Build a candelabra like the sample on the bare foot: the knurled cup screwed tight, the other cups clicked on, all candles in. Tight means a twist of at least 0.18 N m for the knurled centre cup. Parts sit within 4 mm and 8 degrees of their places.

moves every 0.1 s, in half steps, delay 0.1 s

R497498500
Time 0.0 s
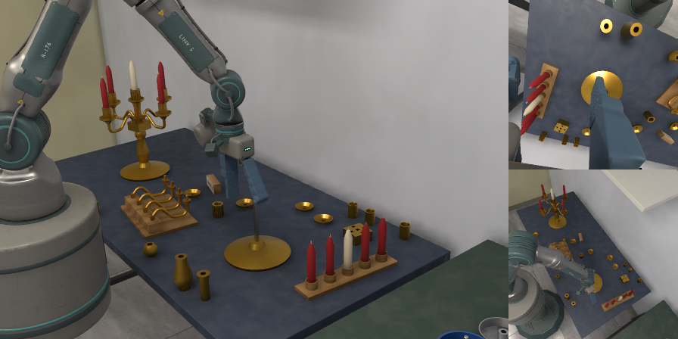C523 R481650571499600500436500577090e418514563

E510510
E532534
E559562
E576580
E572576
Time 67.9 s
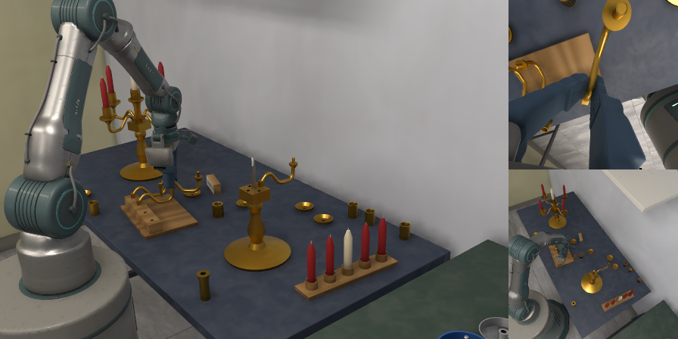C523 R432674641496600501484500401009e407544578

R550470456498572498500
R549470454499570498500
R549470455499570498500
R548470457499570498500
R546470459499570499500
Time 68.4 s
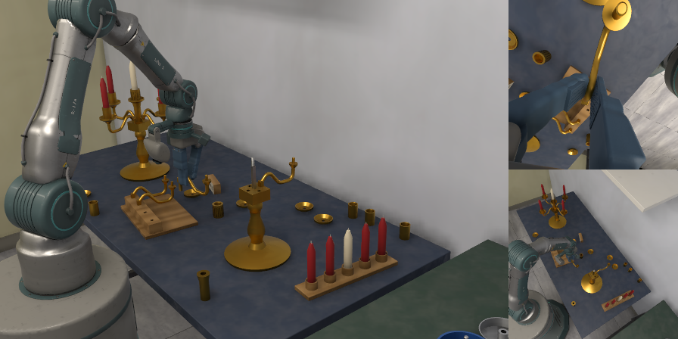C523 R445667631497600502428499430009e409539569

R547468458498570499500
R546468456498570499500
R548468457498572499500
R547468457498572499500
R548468457498570500500
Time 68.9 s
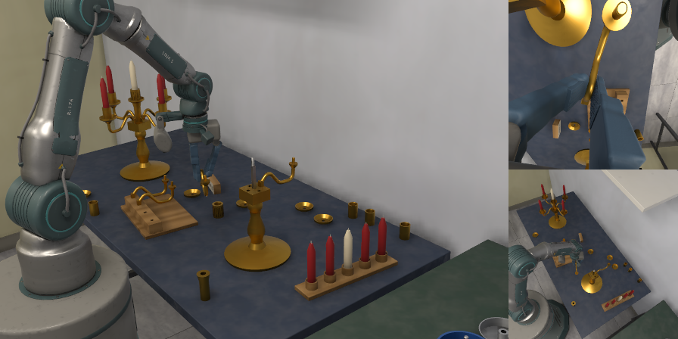C523 R457659620499600502401499486009e410537561

R548466456498570500500
R550464454498570500500
R551464453498570500500
R552464452497568499500
R551466453497564499500
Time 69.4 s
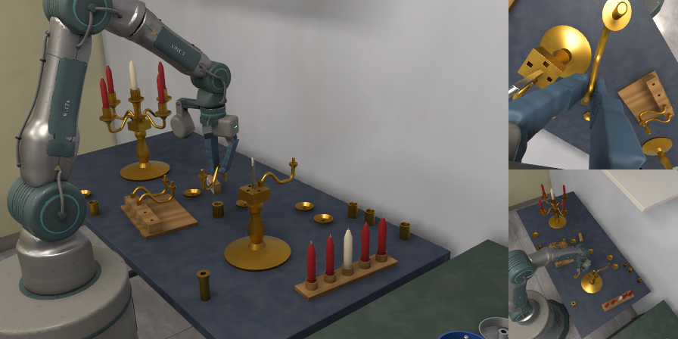C523 R470651609499600502412498547009e411535554

R548470456497554499500
R542478460498544501500
R534494469499530501500
R523508478500516500500
R512510489
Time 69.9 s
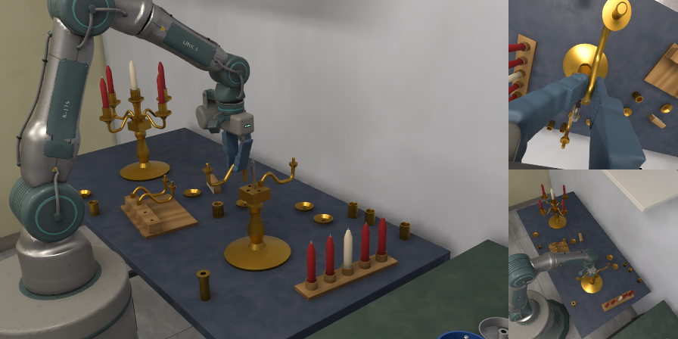C523 R481647599499600501437498578009e414535550

hold
R498496499498500499500
hold
hold
hold
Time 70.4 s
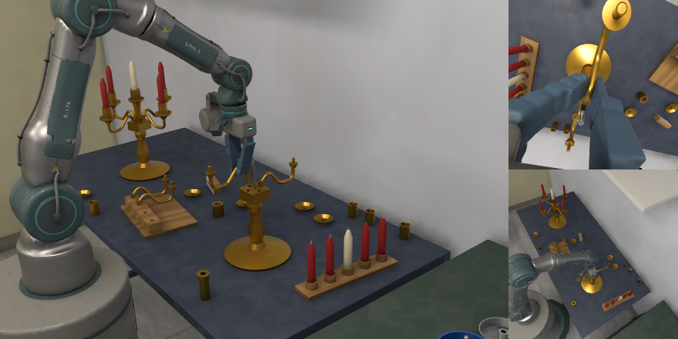C523 R482648599499600500438499578009e415536551

hold
hold
R496498499
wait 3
R500504500499502502500
R500512500
R500516500
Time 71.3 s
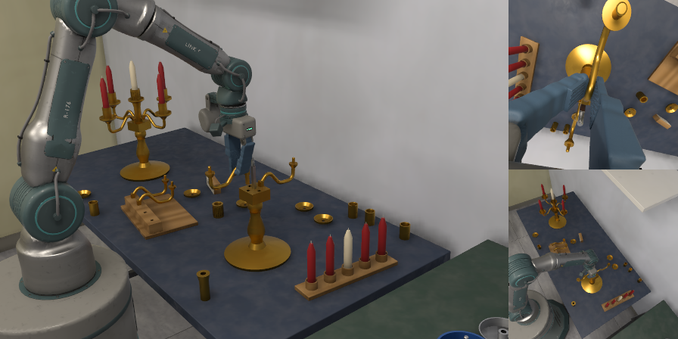C523 R482648599499600500438499579009e415536551

R498512499
hold
hold
hold
R498500499
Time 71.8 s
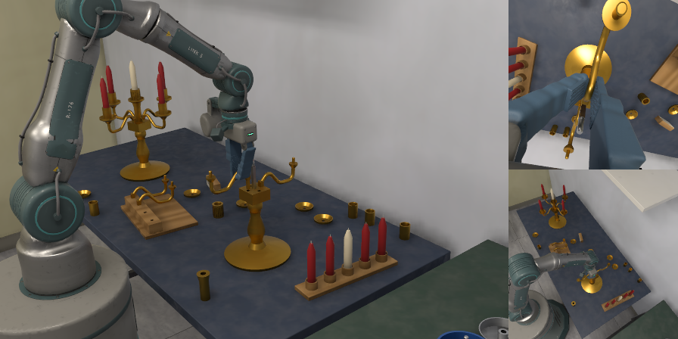C523 R482651599499600500439499579009e417536552

R498504499
R498508499
R497510498
R497510498
R498510499
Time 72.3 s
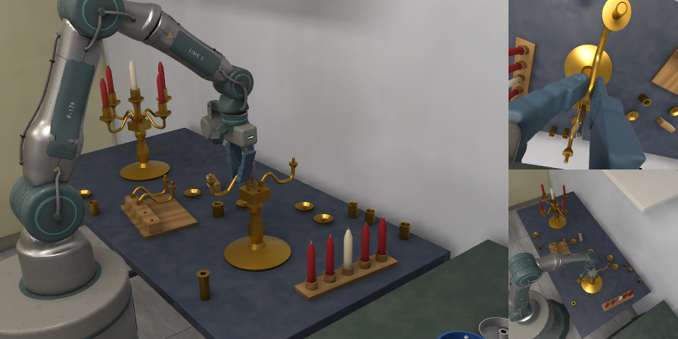C523 R482654599499600500439499579009e418537553

R498508499
R498508499
R498508499
R498510499
R498510499
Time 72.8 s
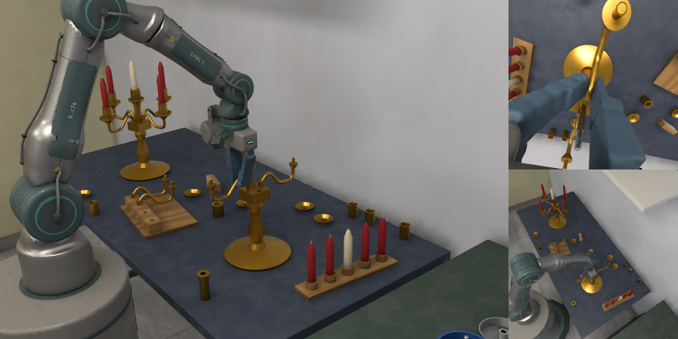C523 R482657599499600500439499579009e419537553

R498510499
R497508498
hold
hold
hold
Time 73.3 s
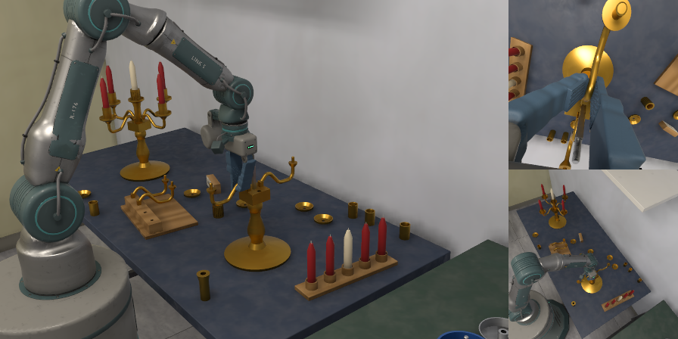C523 R482659599499600500439499579009e420538554

R498498499500500500512
hold
hold
hold
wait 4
R496480502
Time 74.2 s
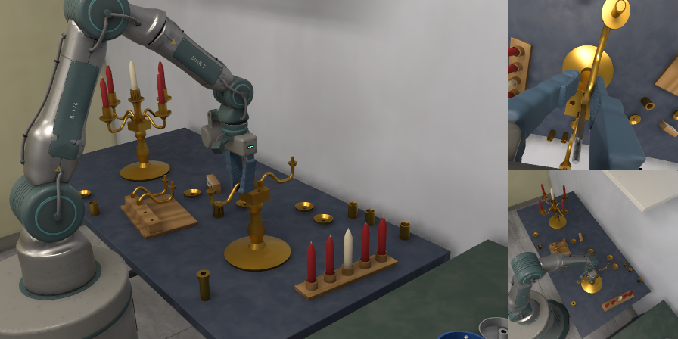C523 R482659599499600500439499579021e420538554

R495462503
R495448503
R492450507
R473464527500502500500
R449486549
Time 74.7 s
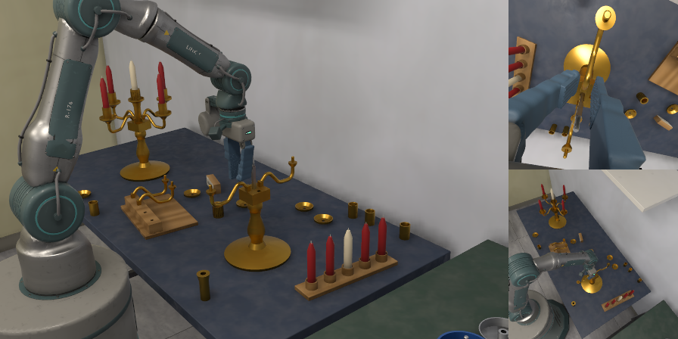C523 R481650600499600500439499579021e416536552

R426512569499502502500
R416530579499504502500
R413540584499506502500
R412542587502506501500
R412540587502506501500
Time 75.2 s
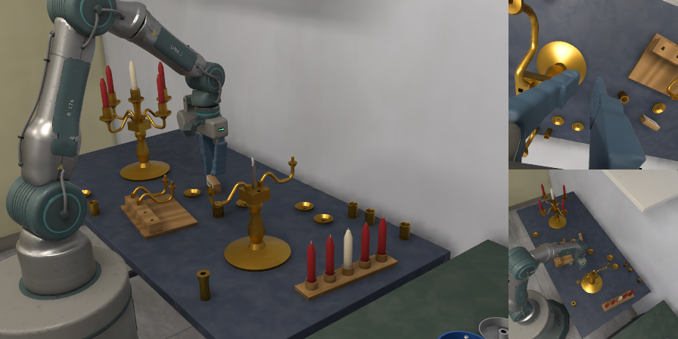C523 R462655619499600498442501581021e412537559

R411540584500506503500
R411538584500506503500
R412538585501506503505
R412536585501506503500
R413536586502506504500
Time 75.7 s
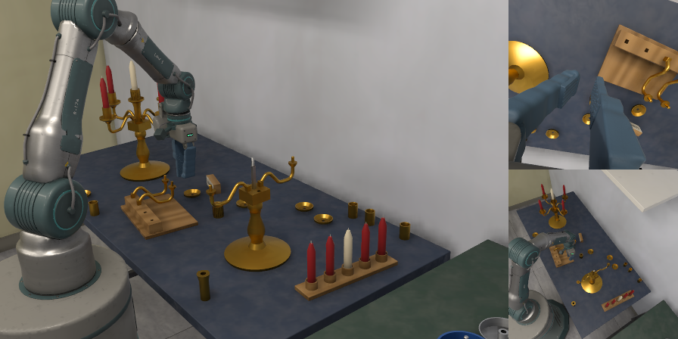C523 R440666641498600497446502584021e409541573

R412536586502506504500
R411534586501506503500
R415532582502506501500
R422532577502504501500
R433532563502504504500
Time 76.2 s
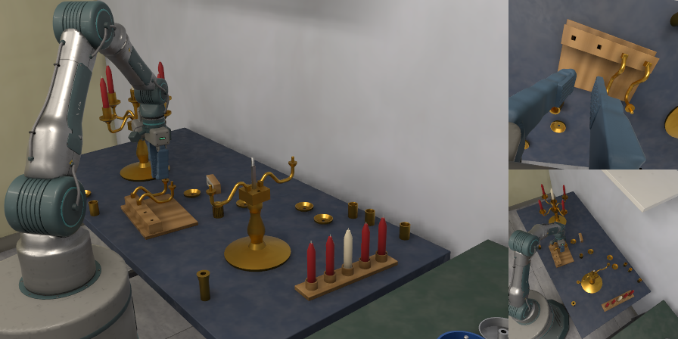C523 R418675662497600496451502587026e402550590

R448532551
R465532533
R478530520
R489518508
hold
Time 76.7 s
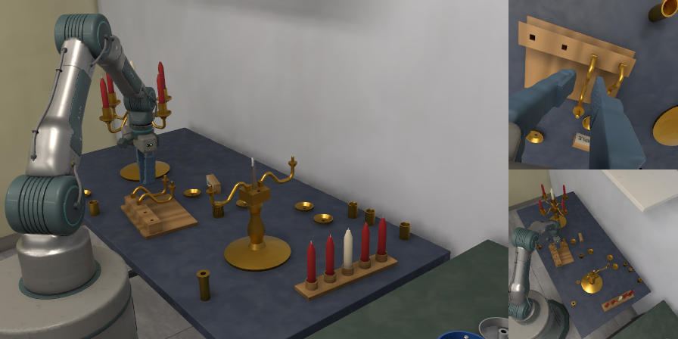C523 R407684673495600496452501588026e398558601

hold
hold
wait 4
R502496497
hold
hold
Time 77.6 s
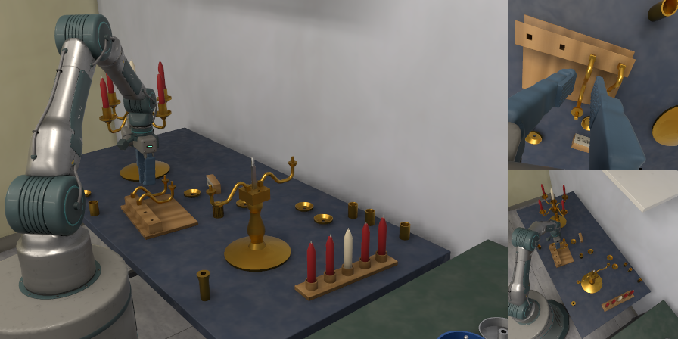C523 R407684673495600497452500588026e398559601

hold
R496518495
R493538492
R494552490
R497552494501500498500
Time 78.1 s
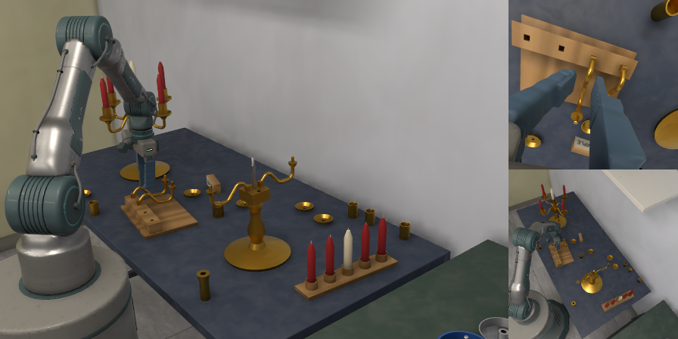C523 R407688672495600497452500588026e398560603

R499544493
R500530491
R502512492
hold
hold
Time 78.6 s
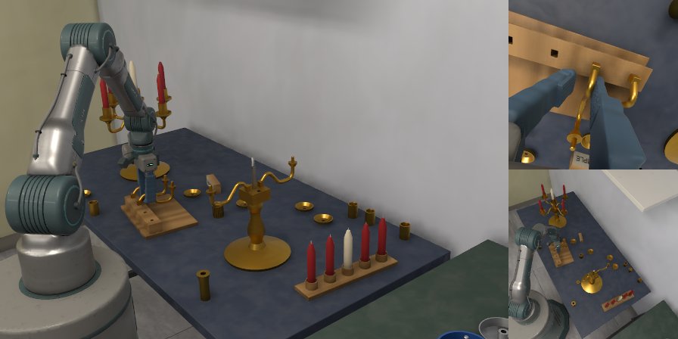C523 R407698671496600497452501588026e399565607

R499498497500500500474
hold
hold
hold
hold
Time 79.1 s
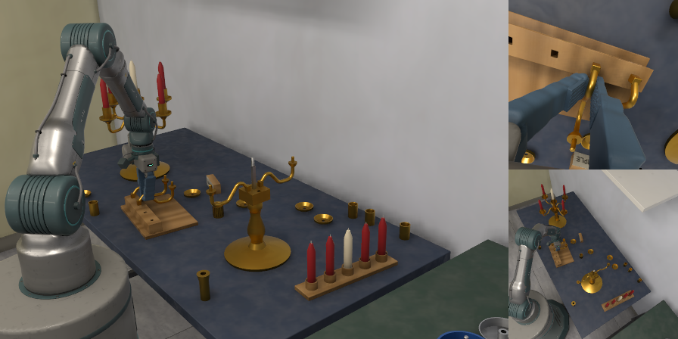C523 R406698671496600497452501588009e399565607

hold
R502482497
R502468497
R501458498
R499460497
R499462497
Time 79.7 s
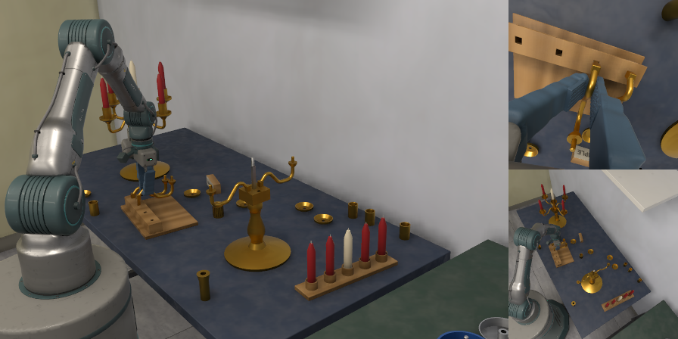C523 R407693671496600497452500588009e398562604

R499464497
R501478498
R501490498
hold
R499496497
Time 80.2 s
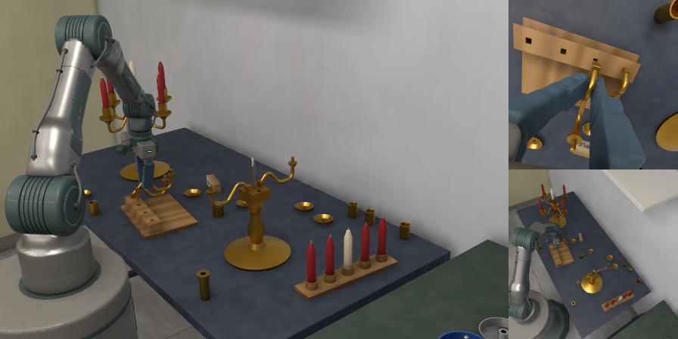C523 R407687671496600497452501588009e398559602

R502492497
R510476490500498500500
R526458478501492498500
R550448459503476499500
R573448443501460498500
R588450431501448498500
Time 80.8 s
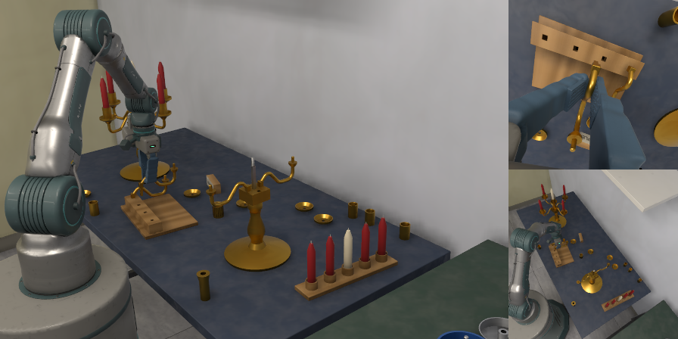C523 R410682668496600497448500586009e400555596

R595452427500440497500
R597452424500436497500
R596452425500432497500
R596452425501430497500
R595450426501428497500
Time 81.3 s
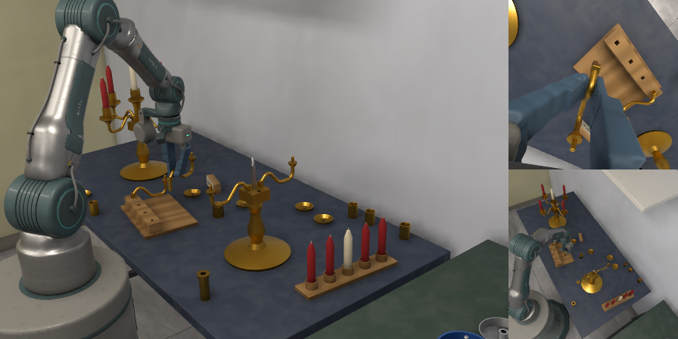C523 R436669649498600498411499545009e408545581

R596450429501428497500
R593448427500430498500
R595446427500430500500
R595444428500432500500
R593446431500438500500
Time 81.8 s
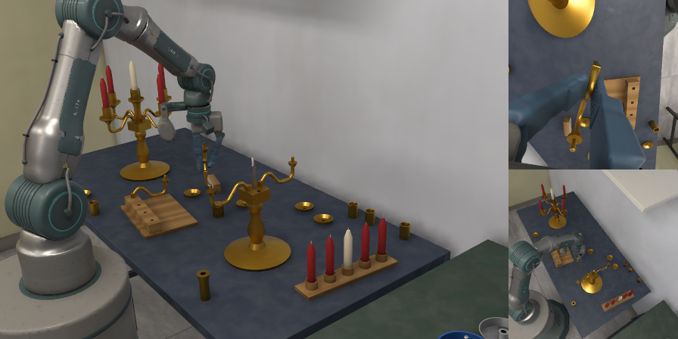C523 R460657631499600499401499483009e413540567

R587452434501446498500
R574460442501456498500
R562472451501466498500
R546492465498480499500
R530508475498490499500
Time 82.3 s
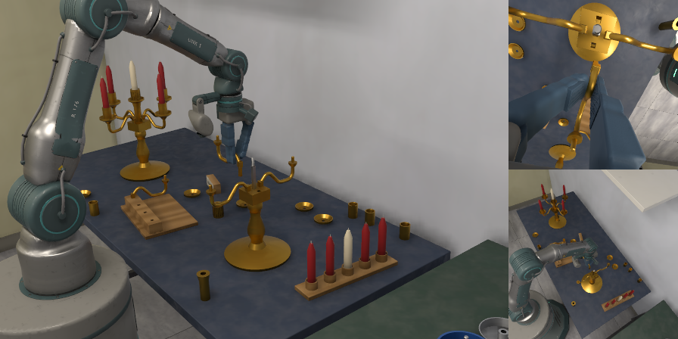C523 R480646616499600501418499442009e418538559

R514510488
hold
R498496499500500500500
hold
hold
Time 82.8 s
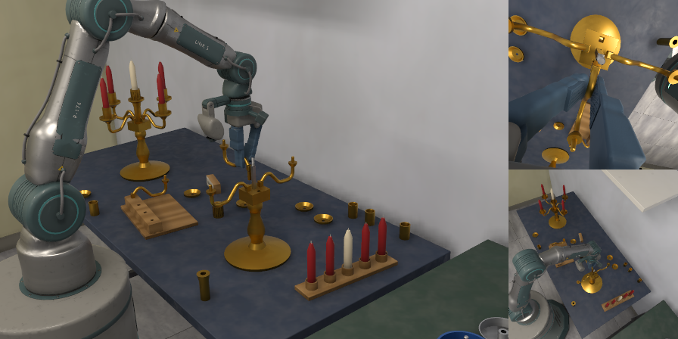C523 R484648613499600500421499439009e420539559

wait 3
R497498500
hold
hold
R497496500
hold
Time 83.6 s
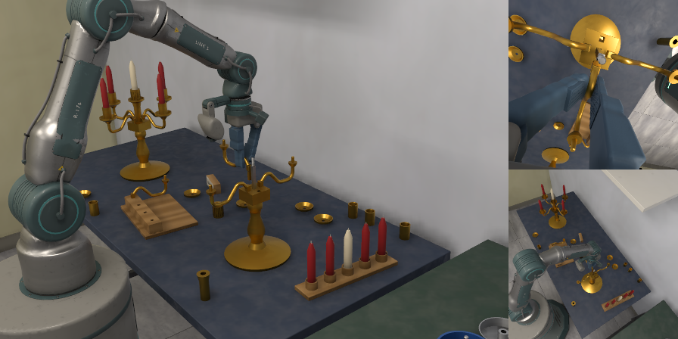C523 R484648613499600500421499439009e420539559

hold
R497506498503500500500
R494516498
R496520499501500498500
R497514500
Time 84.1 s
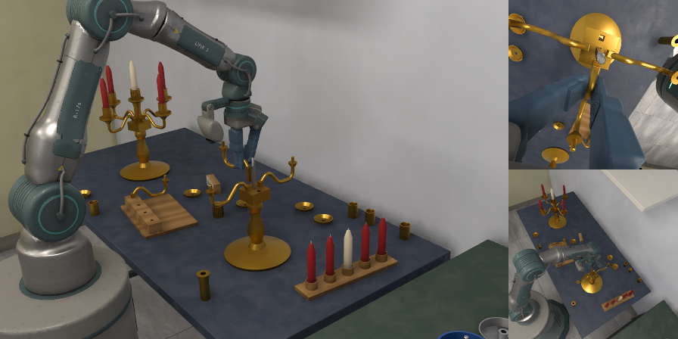C523 R484649613499600500421499439009e420539559

R498506499
hold
hold
hold
R498500499
R498504499
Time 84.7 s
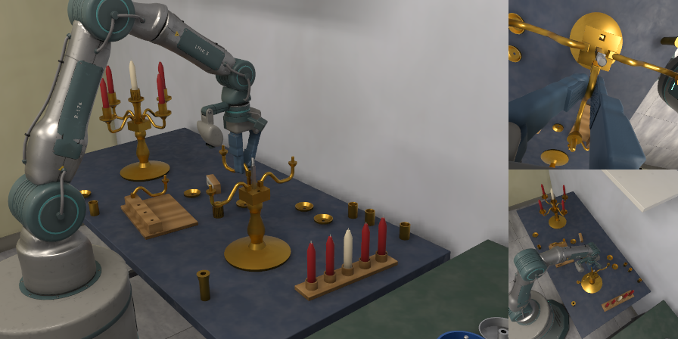C523 R484652613499600500421500439009e421540559

R498508499
R498508499
R498510499
R498510499
R498508499
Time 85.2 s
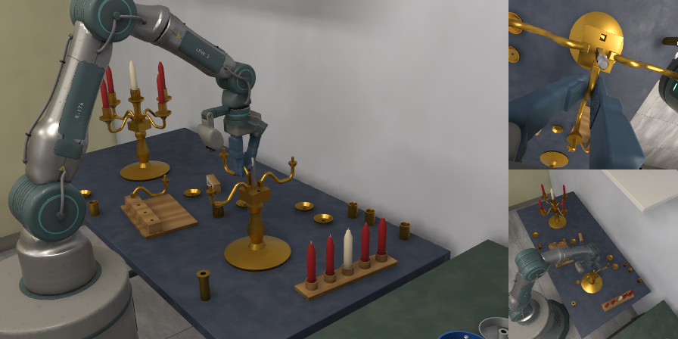C523 R484654613500600500421500439009e422540560

R498508499
R498508499
R498510499
R498508499
R498508499
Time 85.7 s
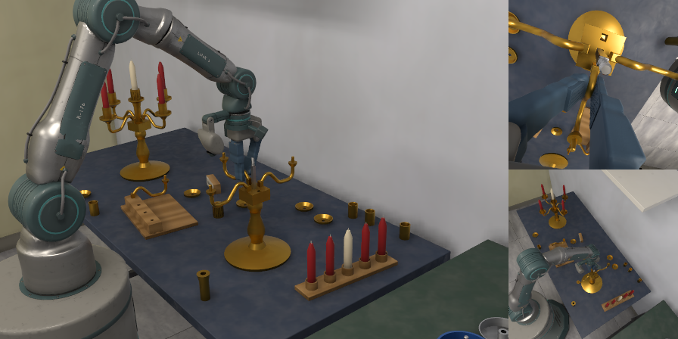C523 R484658613499600500421500439009e423541561

R498508499
hold
R498496499
hold
hold
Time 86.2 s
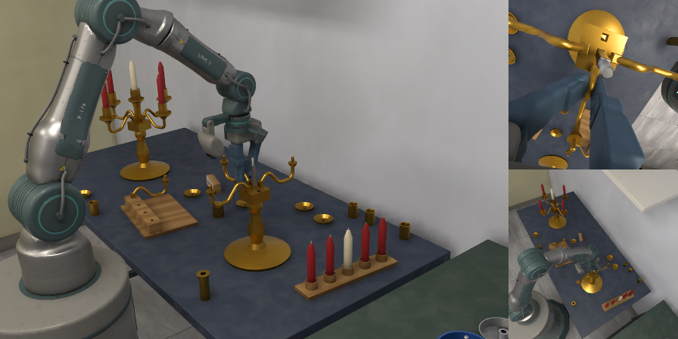C523 R484659613500600500421500439009e423542562

hold
hold
hold
R497498498501500498512
hold
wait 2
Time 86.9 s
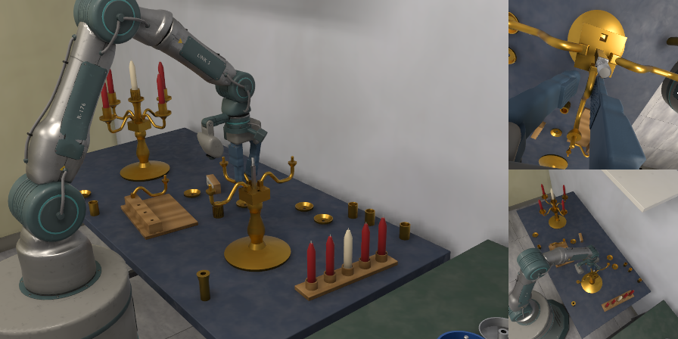C523 R484659613500600501421501439021e423541561

hold
hold
R497478498
R494460495
R491444495
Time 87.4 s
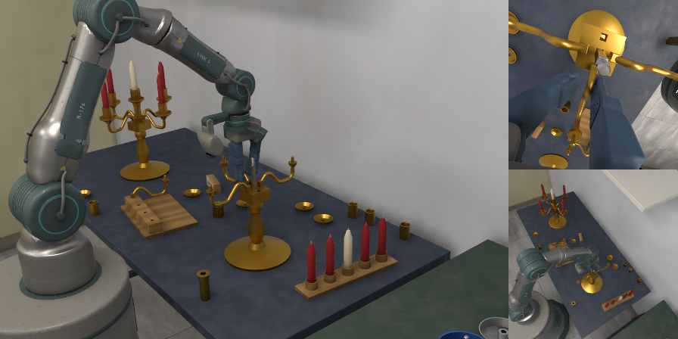C523 R484657613500600501421501439021e423541561

R483444499500502500500
R453456509499516502500
R419470516499534502500
R399488524498554499500
R397498531498566499500
